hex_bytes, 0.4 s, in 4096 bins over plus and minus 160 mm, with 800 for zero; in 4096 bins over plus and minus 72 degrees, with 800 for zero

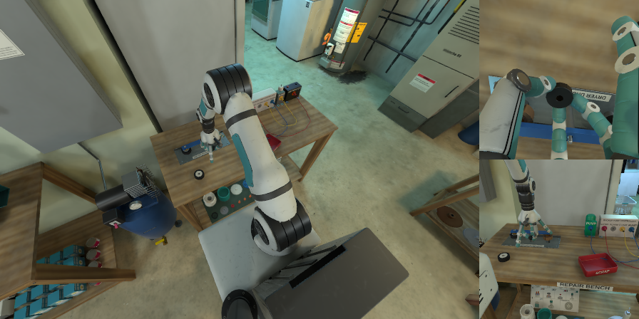R -155 813 624, 0 100 0, -96 0 27, 25, tips 0 -20 146, 89 -29 145, 13 18 146, -12 16 146, -98 -32 141. Camera 1746, 0 83 55, 100 0 0

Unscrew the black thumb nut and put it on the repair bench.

82A7A1ACF80180291DEEF800800800800800800800800800800800800800800800
